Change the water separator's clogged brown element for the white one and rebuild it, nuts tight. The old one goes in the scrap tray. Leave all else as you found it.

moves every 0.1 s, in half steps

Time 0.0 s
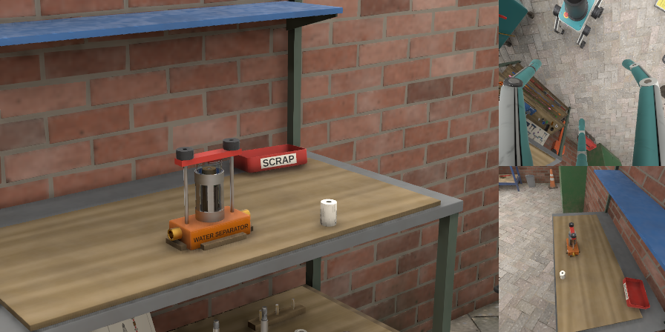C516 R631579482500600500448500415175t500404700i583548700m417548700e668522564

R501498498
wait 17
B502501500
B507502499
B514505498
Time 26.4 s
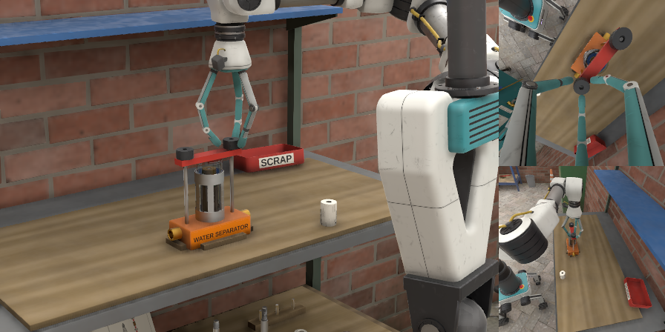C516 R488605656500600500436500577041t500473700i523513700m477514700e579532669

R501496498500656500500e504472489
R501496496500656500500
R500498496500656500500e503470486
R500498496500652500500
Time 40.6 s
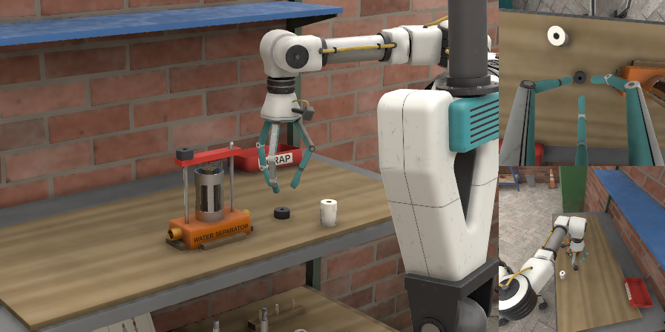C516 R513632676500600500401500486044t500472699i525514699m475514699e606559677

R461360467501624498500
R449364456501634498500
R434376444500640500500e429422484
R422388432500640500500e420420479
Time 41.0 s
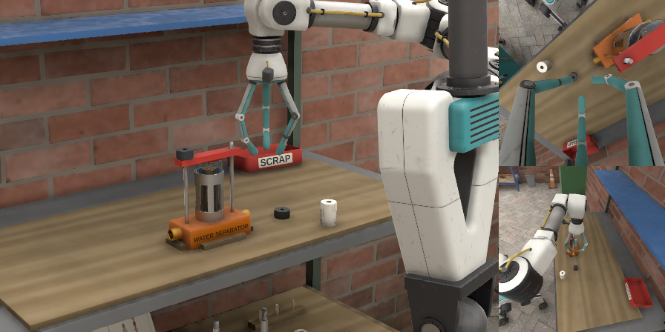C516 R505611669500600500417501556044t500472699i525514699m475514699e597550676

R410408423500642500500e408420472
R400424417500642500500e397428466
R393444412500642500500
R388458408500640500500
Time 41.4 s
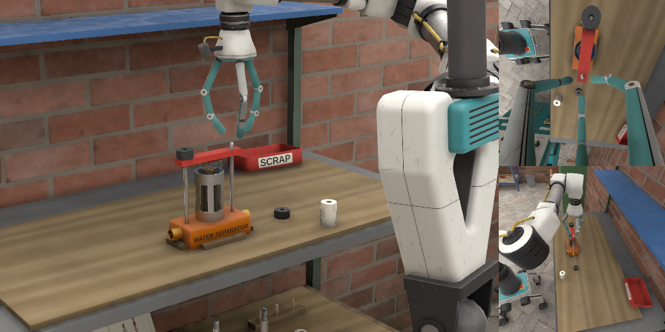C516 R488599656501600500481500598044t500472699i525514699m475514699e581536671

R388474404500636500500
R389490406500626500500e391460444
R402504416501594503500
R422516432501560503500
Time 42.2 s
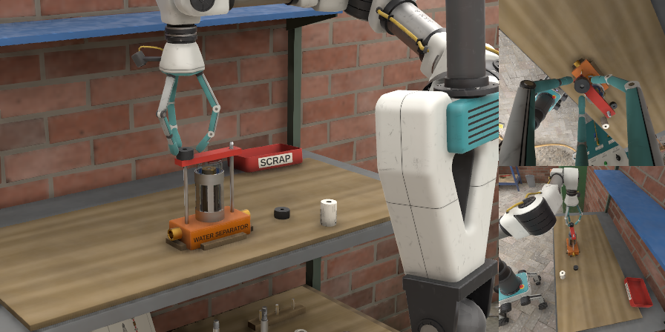C516 R466604638500600500552500585044t500472699i525514699m475514699e556531659

R501516496t500507500i493496500m507496500
Rt500511500i490495500m510494500
R501500498t500504500i495497499m506497499
Rt500507498i489494496m512493496
R501498498t500513495i481489492m520489492
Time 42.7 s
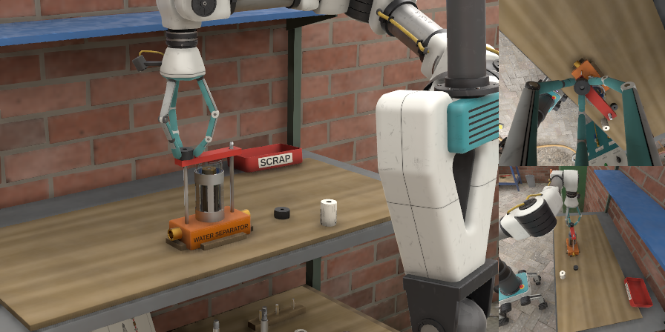C516 R466605638500600500552500585028t500480699i518510699m481510699e556532660

Rt500514495i481489493
Ri482490493
Rm520490493
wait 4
R501496498500496500500
R501496498500474500500
R501496498500446500500
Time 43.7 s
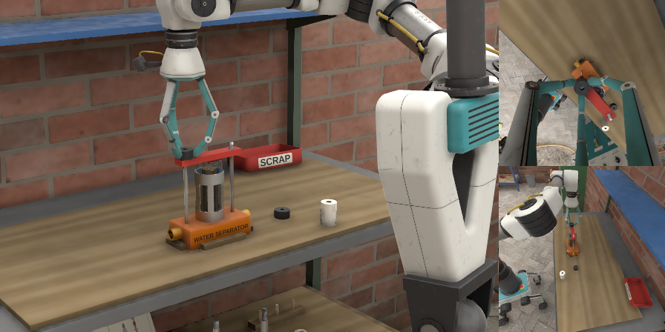C516 R466605638500600500549500587027t500481698i517510698m482510699e556532660

R501496498500410500500e495520507
R501496496500382500500
R501496498500362500500e496528509
R501496498500354500500
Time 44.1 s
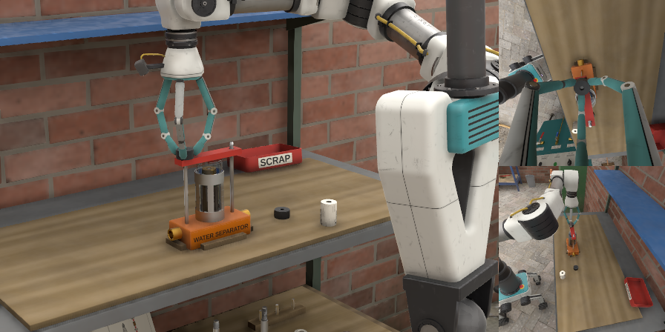C516 R466605638500600500494500600027t500480698i518510698m482509699e556535661

R501496498500350500500e494530509
R501496498500350500500
R501496498500350500500e493526506
R501496496500350500500i481491494m520492493
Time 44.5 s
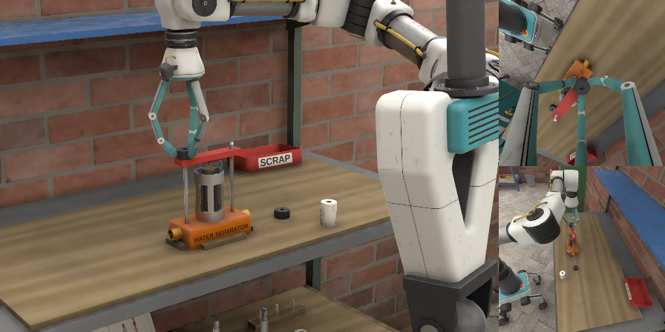C516 R466605638501600500422501563027t500480698i518509698m482509699e555540662

R501496496500350500500e496522505
R501496496500350500500
R499496497500350500500
R499496497500350500500e498524506
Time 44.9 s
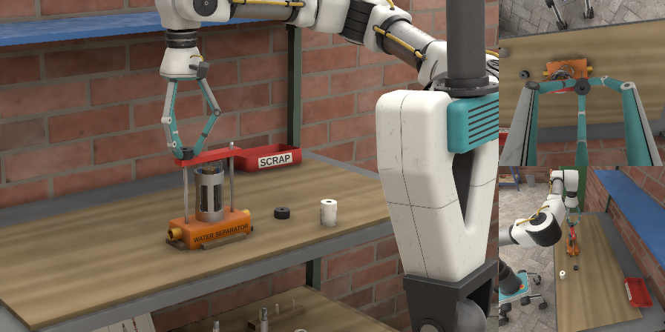C516 R467605638501600500401501485027t500481698i518510699m482510699e554544663

R500496496500350500500
R500496496500350500500
R500496496500350500500e497520503
R500496496502350501500
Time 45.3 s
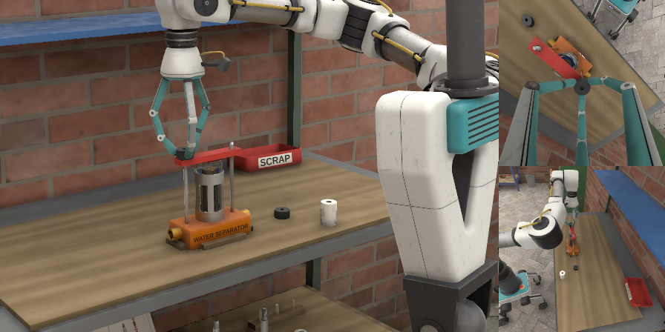C516 R466605638500600500445500417027t500481698i518510699m482510699e553547664

R500496496501350503500
R501496496500350500500i480491493m519490493e497520503
R501496496500350500500
R500496496500350500500e497514501
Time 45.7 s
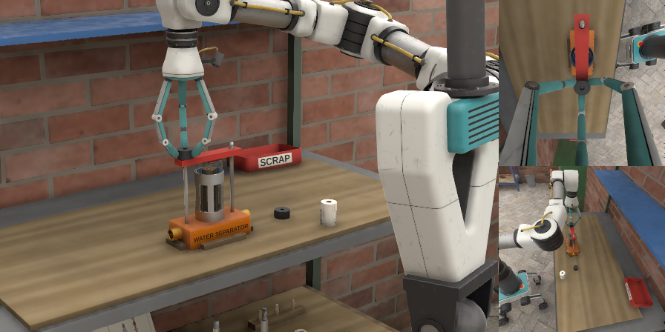C516 R466605638500600500525500403027t500481698i517510699m482510699e553550664

R500496496502350501500
R501496496501350503500
R501496496502350501500e497516501
R501496496500352500500
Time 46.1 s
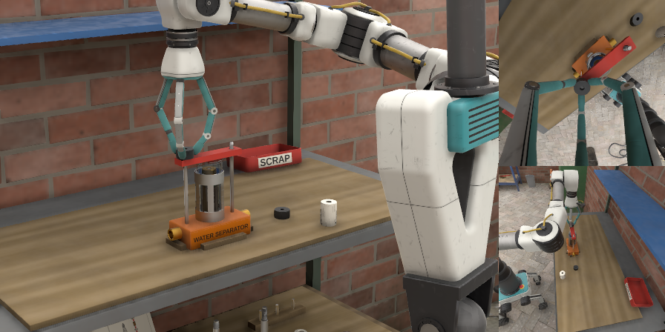C516 R466605638500600500588500453027t500481698i517510699m481509699e552553665

R501496496500370500500m521492492
R501496496500396500500t500509497i486493495m516494495
R501496496500434500500t500503499i495498498m505498498
Rt500499500i500501500m499500500
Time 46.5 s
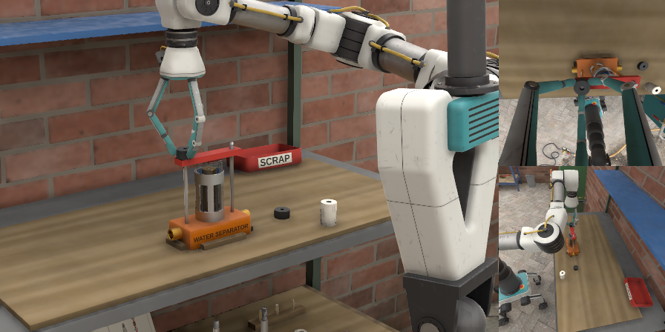C516 R466605638500600500599500515028t500480698i518510699m481510699e552555664

Rt500499500i501501500m499500500
Rt500499500i501501500m499501500
Rt500498500i502501500m498501500
Rt500498500i502501500m498502500
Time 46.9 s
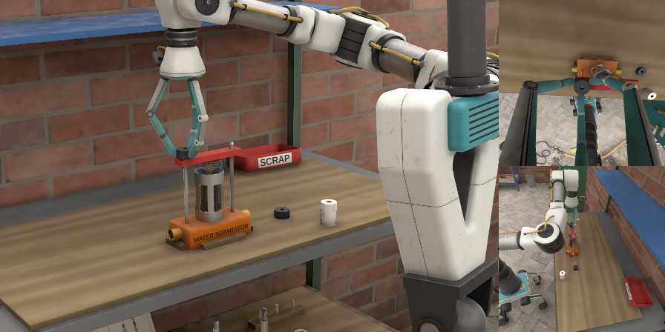C516 R466605638500600500598500520034t500477698i520512699m479511699e552555664

hold
R501498498500504500500t500498500i502501500m499502500
R501498498500524500500t500498501
R501498498500552500500t500498501m499501500e506486502
R500498496500592500500e509462499
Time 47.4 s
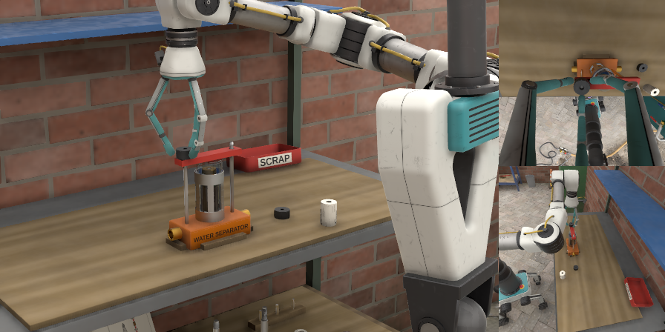C516 R466605638500600499600500509039t500474699i522513699m477513699e552555665

R500498496502624501500t500499500i501500500e513454499
R500496496502644501500
R501496496500652500500e507476499
R501498498500654500500
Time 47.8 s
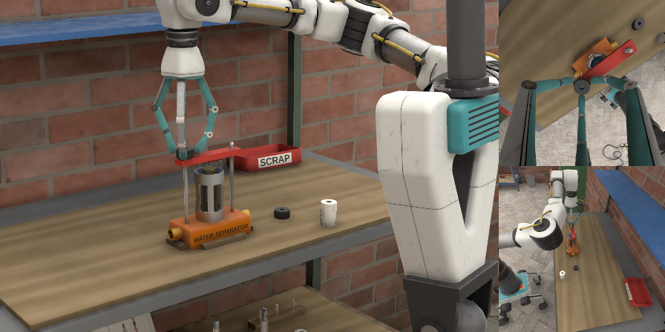C516 R466605638500600500581500441041t500473699i523513699m477513699e553548664

R501498498500654500500e507480499
R501498496500656500500
R501496496500656500500e504474495
R500498496500656500500
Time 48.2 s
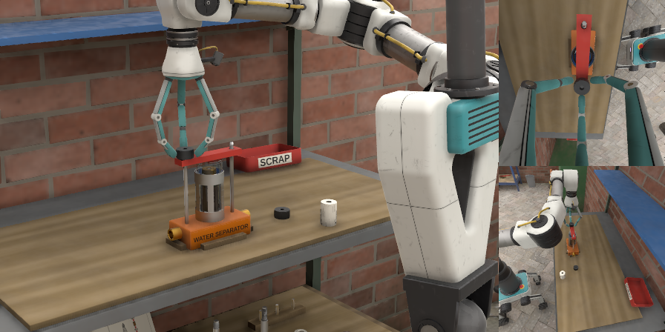C516 R466605638500600500507501400041t500473699i523513699m477513699e554545664

R499498497500656500500
R500498496500656500500e504480495
R501498496500656500500
R501498498500654500500e505474493
